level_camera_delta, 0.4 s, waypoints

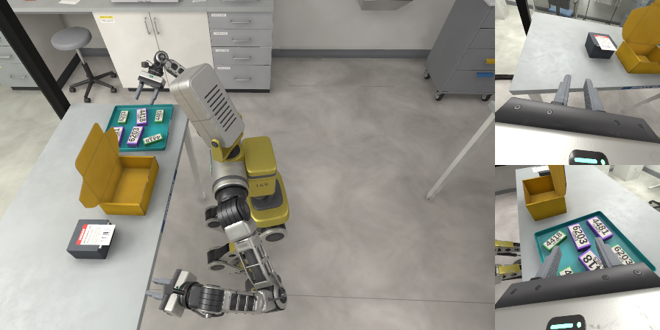R -495 908 1116, -35 50 -79, -94 -18 30, 65. L -291 912 275, -87 42 27, 30 1 95, 26. Base. Camera 1049, -2 78 62, 100 2 0

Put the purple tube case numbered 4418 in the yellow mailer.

R459517512545472504500 L500500500 B500500500
